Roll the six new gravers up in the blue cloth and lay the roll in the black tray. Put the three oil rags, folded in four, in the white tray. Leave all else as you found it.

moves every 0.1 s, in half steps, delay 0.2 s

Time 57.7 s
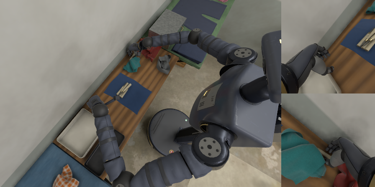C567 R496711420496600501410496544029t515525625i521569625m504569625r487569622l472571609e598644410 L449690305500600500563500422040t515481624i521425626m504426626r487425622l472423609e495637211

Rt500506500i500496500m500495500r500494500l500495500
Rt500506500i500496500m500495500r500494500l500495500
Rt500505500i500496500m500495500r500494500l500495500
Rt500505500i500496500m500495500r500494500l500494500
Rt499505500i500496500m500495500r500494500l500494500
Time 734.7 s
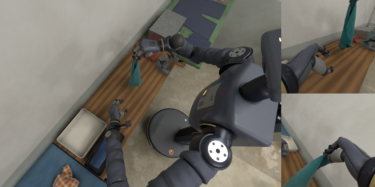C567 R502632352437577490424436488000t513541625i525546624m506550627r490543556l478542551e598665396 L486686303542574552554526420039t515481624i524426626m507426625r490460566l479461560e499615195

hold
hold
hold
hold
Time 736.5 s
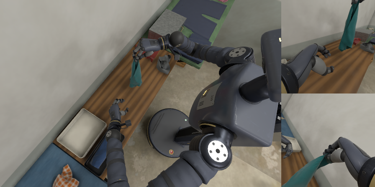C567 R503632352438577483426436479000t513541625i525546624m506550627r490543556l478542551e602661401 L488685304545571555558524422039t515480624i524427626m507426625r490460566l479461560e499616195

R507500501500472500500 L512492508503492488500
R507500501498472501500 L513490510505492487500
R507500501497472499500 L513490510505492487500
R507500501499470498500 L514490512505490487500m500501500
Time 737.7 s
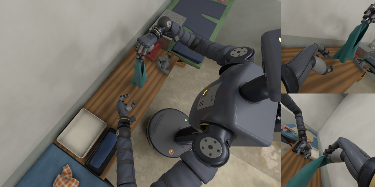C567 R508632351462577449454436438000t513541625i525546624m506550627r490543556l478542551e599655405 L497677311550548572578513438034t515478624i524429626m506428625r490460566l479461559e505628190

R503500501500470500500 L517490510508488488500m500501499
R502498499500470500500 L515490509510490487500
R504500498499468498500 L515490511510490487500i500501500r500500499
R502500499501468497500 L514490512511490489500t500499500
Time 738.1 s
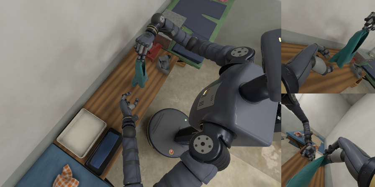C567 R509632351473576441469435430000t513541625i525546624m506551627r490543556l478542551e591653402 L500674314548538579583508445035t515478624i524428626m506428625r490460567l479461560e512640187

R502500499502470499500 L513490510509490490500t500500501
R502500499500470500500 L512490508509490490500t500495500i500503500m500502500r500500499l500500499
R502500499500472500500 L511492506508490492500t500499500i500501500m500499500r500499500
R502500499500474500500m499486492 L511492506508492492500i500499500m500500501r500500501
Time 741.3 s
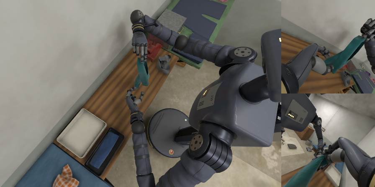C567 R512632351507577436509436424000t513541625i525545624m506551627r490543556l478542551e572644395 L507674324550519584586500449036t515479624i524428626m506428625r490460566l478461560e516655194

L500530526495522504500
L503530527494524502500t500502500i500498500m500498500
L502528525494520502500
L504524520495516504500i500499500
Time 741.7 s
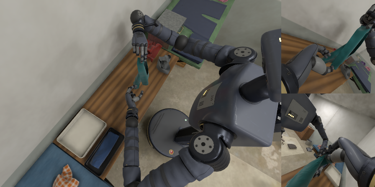C567 R512632351507577436509436424000t513541625i525545624m506551627r490543556l478542551e572644395 L508681330563523574576500435037t515479624i524427626m506427625r490460566l478461560e499642206

L508514514497510503500
L512506512
L514506513
L517506514
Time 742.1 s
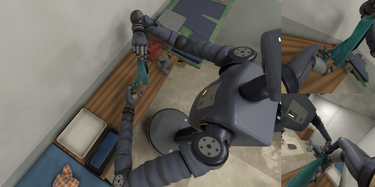C567 R512632351507577436509436424000t513541625i525545624m506551627r490543556l478542551e572644395 L509685333569526567569500428040t515481624i524426626m506425625r490460566l478461560e495640213

L517506514
L517506514
L514504512
L508502509
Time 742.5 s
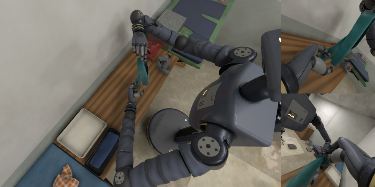C567 R512632351507577436509436424000t513541625i525545624m506551627r490543556l478542551e572644395 L513686337569526567569500428040t515481624i524426626m506425625r490460566l478461560e496644215

L504502505
hold
hold
hold
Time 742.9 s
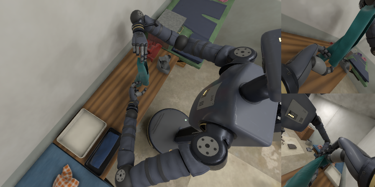C567 R512632351507577436509436424000t513541625i525545624m506551627r490543556l478542551e572644395 L515687338569526567569500428040t515481624i524426626m506425625r490460566l478461560e496646216

hold
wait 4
L488490481501500497500t501497500i500502500m500501500r500500499l501500499
L478480464503500497500t501492499i500504499m500503499r500500498l501500498
L476474465505502496500t500497500i500502500m500501500r500500499l501500500
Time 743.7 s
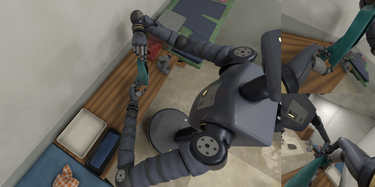C567 R512632351507577436509436424000t513541625i525545624m506551627r490543556l478542551e572644395 L514686337570525567570500428040t515480624i524426626m506425625r490460566l478461560e496644215

L481470476505502496500t500493499i500504499m500504499r500500499l500500499
L483462486505502496500t500501500i500500501m500500501r500500501l500500501
L482454494505504496500t500496500i500503500m500502500r500500499l500500499
L479450502503506497500t500501500i500499500m500500501r500500501l500500501
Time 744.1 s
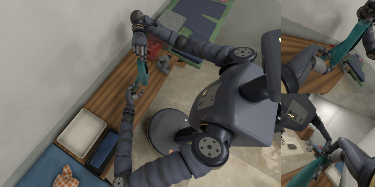C567 R512632351507577436509436424000t513541625i525545624m506551627r490543556l478542551e572644395 L509679331571521567569500428030t515474624i524430625m506429625r490460565l479461559e494636210

L478448505503506497500t500495499i500503499m500503499r500500499l500500499
L480446509501504497500t500502501i500501500m500502500r500500501l500500501
L483446512500504500500i500501500
L487446516500504500500
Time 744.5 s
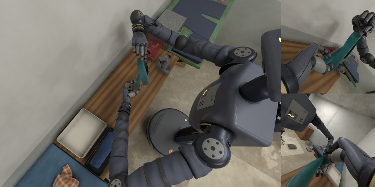C567 R512632351507577436509436424000t513541625i525545624m506551627r490543556l478542551e572644395 L504667332574518565566500425026t515472623i524431625m506430625r490460565l479461559e491626211

L490444522i500499500
L493450525500502500500
L496464521
L498480512
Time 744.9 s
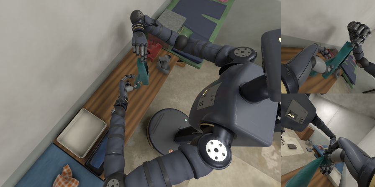C567 R512632351507577436509436424000t513541625i525545624m506551627r490543556l478542551e572644395 L502656336575518563564500424030t515475625i524431625m506431625r490460566l479461560e489618214

hold
hold
hold
hold
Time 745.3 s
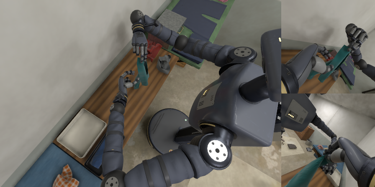C567 R512632351507577436509436424000t513541625i525545624m506551627r490543556l478542551e572644395 L502653337575518563564500423030t515475625i524431625m506431625r490460566l479461560e489617216

hold
hold
hold
hold
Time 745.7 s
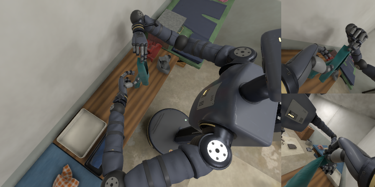C567 R512632351507577436509436424000t513541625i525545624m506551627r490543556l478542551e572644395 L502653337575518563564500423030t515475625i524431625m506431625r490460566l479461560e489617215

hold
hold
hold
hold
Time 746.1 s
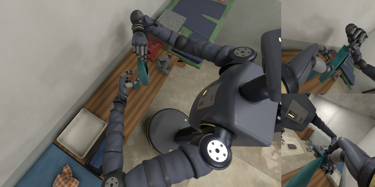C567 R512632351507577436509436424000t513541625i525545624m506551627r490543556l478542551e572644395 L502653337575518563564500423030t515475625i524431625m506431625r490460566l479461560e489617215

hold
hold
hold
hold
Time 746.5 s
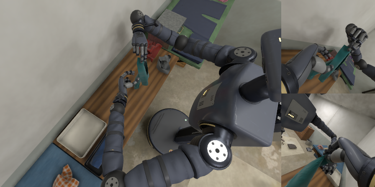C567 R512632351507577436509436424000t513541625i525545624m506551627r490543556l478542551e572644395 L502653337575518563564500423030t515475625i524431625m506431625r490460566l479461560e489617215

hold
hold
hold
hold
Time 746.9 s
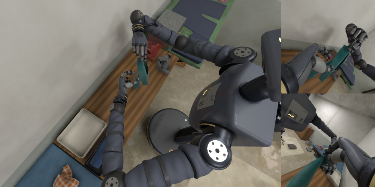C567 R512632351507577436509436424000t513541625i525545624m506551627r490543556l478542551e572644395 L502653337575518563564500423030t515475625i524431625m506431625r490460566l479461560e489617215

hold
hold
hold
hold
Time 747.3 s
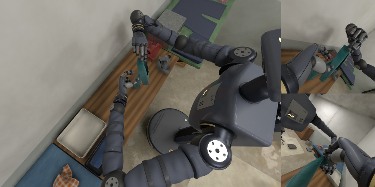C567 R512632351507577436509436424000t513541625i525545624m506551627r490543556l478542551e572644395 L502653337575518563564500423030t515475625i524431625m506431625r490460566l479461560e489617215

L504508505500510500500i500501500
L507518512500518500500t500498499i500499500
L511526519500522500500t500499499i500501500m500501500
L514528522500526500500t500499500i500502500m500502500
L512524519500524500500t500496500i500502500
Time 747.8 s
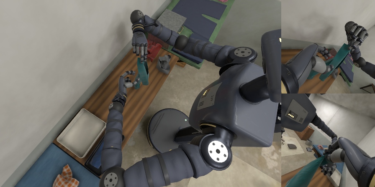C567 R512632350507577436509436424000t513541625i525545624m506551627r490543556l478542551e572644395 L503656339581518556557500418029t515474624i524431625m506431625r490460566l479461560e486615223

L510518513500516500500t500499500
L513510510500508500500t500495499i500502500m500503499r500500499l500500499
L517504508t500502500i500501500m501500500r499500500l501500500
L521502508r499500500
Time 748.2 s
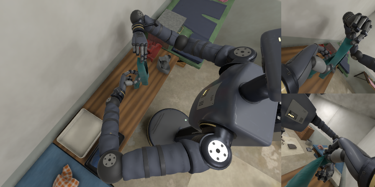C567 R512632351507577436509436424000t513541625i525545624m506551627r490543556l478542551e572644395 L506661342588517544544500410025t515472624i524432625m506433625r490460566l479461560e485616232

L523502512m500499501r500500501
L523502512i500499500
L522504510
L518506506t500499500i500500501
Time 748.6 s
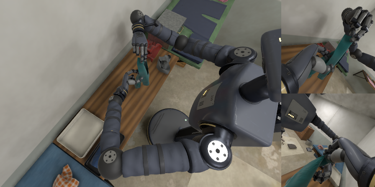C567 R512632351507577436509436424000t513541625i525545624m506551627r490543556l478542551e572644395 L510661345589517543544500410025t515474624i524433625m507433625r490460566l479461560e485617233

L512508502t500498500i500502500m500502499
L508510499500502500500t500495499m500503499r500500499
L506514498t500498500i500503500m500503500
L506520498500502500500t500495499i500504499m500502499
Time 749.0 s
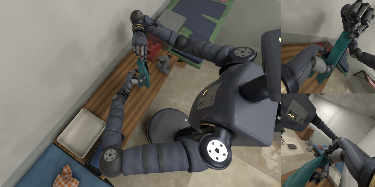C567 R512632351507577436509436424000t513541625i525545624m506551627r490543556l478542551e572644395 L514663346589517543544500410024t515472624i524434626m506434625r490460566l479461560e485619234

L504522498500502500500t501487497i499508498m500506498r500500497l500500498
L504524498500502500500t502479493i498511496m500510496l500500497
L506524498500502500500r500500497
L506524498500504500500t501489496i499506498m499506498r500500497l501499497
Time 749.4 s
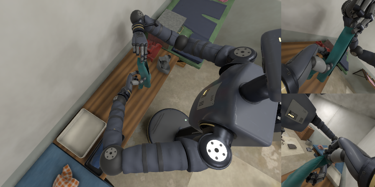C567 R512632351507577436509436424000t513541625i525545624m506551627r490543556l478542551e572644395 L515667345589517541542500409008t516463622i523440624m506439624r490460564l479461558e485622235

L504524498t501491497r500500497
L506526498t500492497i500506499r500500497l501499498
L507530497498502501500t499494498m500504499r500500497l500500498
L508532494498504501500t497497499i499506499m500502500l500500498
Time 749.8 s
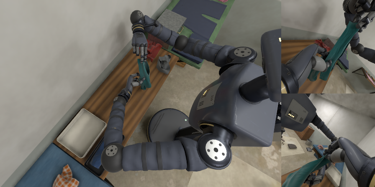C567 R512633351508577436509436424000t513541625i525545624m506551627r490543556l478542551e573645394 L516672345590517540540500408000t519456621i523441624m505443623r490460561l479460555e485625237

L508530494t496500500i499505499r500499497l500500498
L508532494500502500500t495502501i499504499m500500501l500499498
L508530494t494505502m501500501
L506518498t497504502i500502500m501498501r499498500l500499500
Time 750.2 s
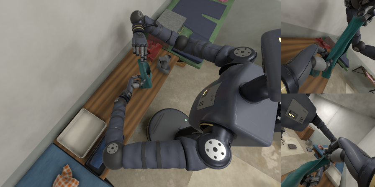C567 R512633350507577436509436424000t513541625i525545624m506551627r490543556l478542551e573644395 L517677344591517538538500408000t520457621i523441625m505444623r490460558l479460552e486629238

L504512498498502501500t498504501i500501500r499499501l500500501
L502506499t499503501r500500503l500501503
Lt499503501i500499500m500499501r500501504
Ll501501503
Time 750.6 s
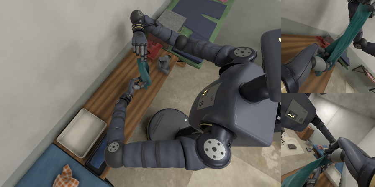C567 R512632351507577436509436424000t513541625i525545624m506551627r490543556l478542551e572644395 L518681343592517536537500407004t516462623i523443625m506442624r490458558l478459552e486630239

Lr500500503l501500503
Lt500501500r500500503
Ll500500502
hold
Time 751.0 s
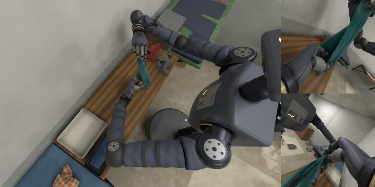C567 R512632351507577436509436424000t513541625i525545624m506551627r490543556l478542551e572644395 L518681343592517536537500407008t515465624i523442625m506441625r490459562l479460556e486630239

Lr500500501
hold
Lt500501501l500500501
Lm500499500r500500501
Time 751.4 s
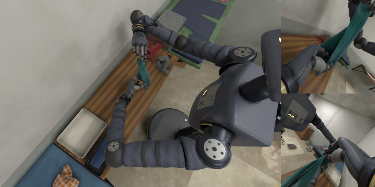C567 R512632351507577436509436424000t513541625i525545624m506551627r490543556l478542551e572644395 L518681343592517536537500407008t515465624i523442625m506441625r490459564l478460558e486630239

hold
hold
hold
hold
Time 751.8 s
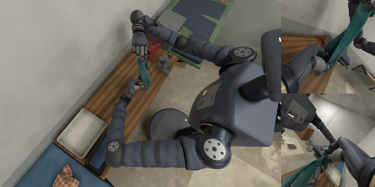C567 R512632351507577436509436424000t513541625i525545624m506551627r490543556l478542551e572644395 L518681343592517536537500407010t515466625i523442625m506441625r490459565l478460559e486630239

Lm500501500
hold
hold
Lt500499500
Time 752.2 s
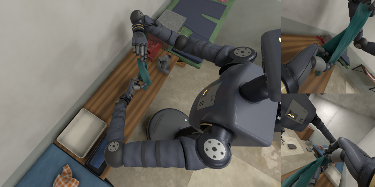C567 R512632351507577436509436424000t513541625i525545624m506551627r490543556l478542551e572644395 L518681343592517536537500407009t515466625i523442625m506441625r490459565l478460559e486630239

hold
hold
hold
hold
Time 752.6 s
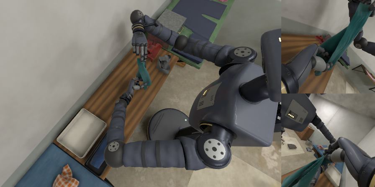C567 R512632351507577436509436424000t513541625i525545624m506551627r490543556l478542551e572644395 L518681343592517536537500407008t515465625i523442625m506441625r490459565l478460559e486630239

hold
hold
hold
hold
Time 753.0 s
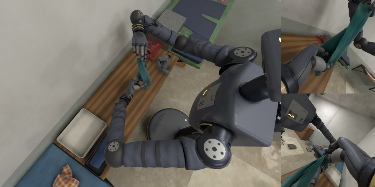C567 R512632351507577436509436424000t513541625i525545624m506551627r490543556l478542551e572644395 L518681343592517536537500407008t515465625i523442625m506441625r490459565l478460559e486630239

hold
hold
hold
hold
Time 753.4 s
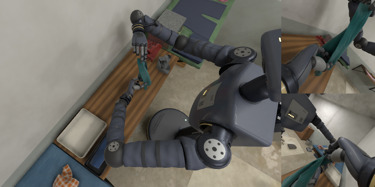C567 R512632351507577436509436424000t513541625i525545624m506551627r490543556l478542551e572644395 L518681343592517536537500407008t515465625i523442625m506441625r490459565l478460559e486630239

L503508501
L506516499
L508522499500502500500
L506524499
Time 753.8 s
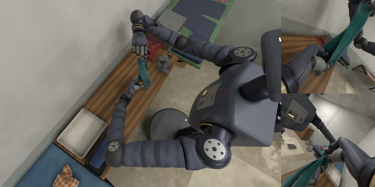C567 R512632351507577436509436424000t513541625i525545624m506551627r490543556l478542551e572644395 L518683343592517536537500407008t515465625i523442625m506441625r490459565l478460559e486631239

L506520499
L506514499500502500500
L502508499
hold
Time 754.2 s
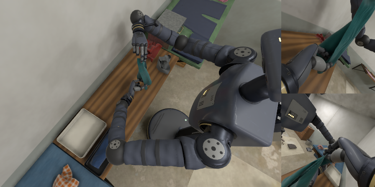C567 R512632351507577436509436424000t513541625i525545624m506551627r490543556l478542551e572644395 L520687343592517535536500407008t515465625i523442625m506442625r490459565l478460559e487634241

hold
hold
hold
Lt500498499i500501500m500501499
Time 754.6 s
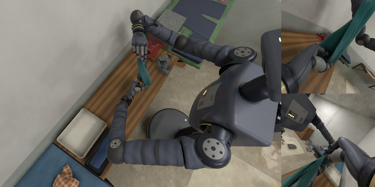C567 R512632351507577436509436424000t513541625i525545624m506551627r490543556l478542551e572644395 L520688343592518535535500406008t515465625i523442625m506441625r490459565l478460559e487634241

Lt501491497i500505499m500504498r500500499l501500499
Lt501484494i499508498m499507497r500500497l501500498
Lt502482493i498509497m499509497
Lr500500497l501500498
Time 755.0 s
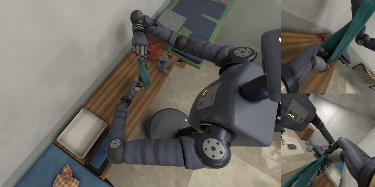C567 R512632351507577436509436424000t513541625i525545624m506551627r490543556l478542551e572644395 L520688343592518535535500406002t516461623i523445624m506444624r490459564l479460558e487634241

Lt502483493m500507497r500500497l500500498
Li499508497l500500498
Lm500507497r500500497l500500498
Li499509497l500499498
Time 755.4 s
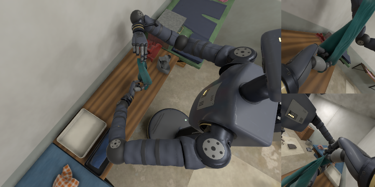C567 R512632351507577436509436424000t513541625i525545624m506551627r490543556l478542551e572644395 L520688343592518535535500406000t515460623i523445624m506445624r490459561l479460555e487634241

Lr500499497l500499498
Lt502482493l500499498
Lm499508496l500499498
Lr499499499
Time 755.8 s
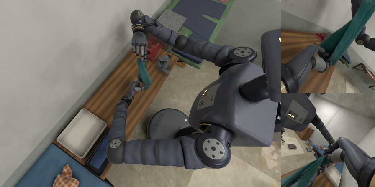C567 R512632351507577436509436424000t513541625i525545624m506551627r490543556l478542551e572644395 L520688343592518535535500406000t516461623i523446625m507445624r490459558l478459553e487634241

hold
Li498509496r500499499
Lr500499499
hold
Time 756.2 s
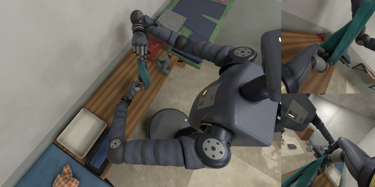C567 R512632351507577436509436424000t513541625i525545624m506551627r490543556l478542551e572644395 L520688343592518535535500406000t516460623i523446625m506445624r490457556l478458551e487634241

hold
hold
hold
hold
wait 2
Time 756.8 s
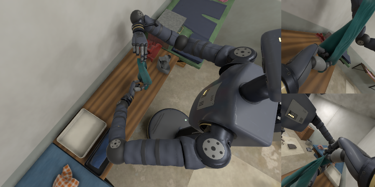C567 R512632351507577436509436424000t513541625i525545624m506551627r490543556l478542551e572644395 L520688343592518535535500406000t516460623i523446625m506445624r490457556l478458551e487634241

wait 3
R500494500e502490504 L502494499e501498497
R500480500e502476504 L502480499e501484497
R502464499e500464500 L500464500e500466500
R502454499e497456499 L500452500e500456500
R502446499e496452500 L500446500e499452498
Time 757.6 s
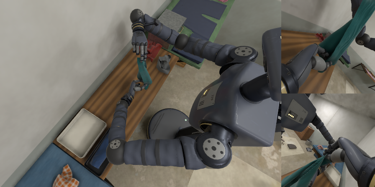C567 R512629351507577436509436424000t513541625i525545624m506551627r490543556l478542551e573640395 L520685343592517535535500406000t516460623i523446625m506445624r490457556l478458551e487630241

R500448500e496452502 L500450500e499454498
R500456500e498456501 L500458500e500458500
R500462500e500458500 L502460499e501460502
R500468500e502462499 L502466499e502464504
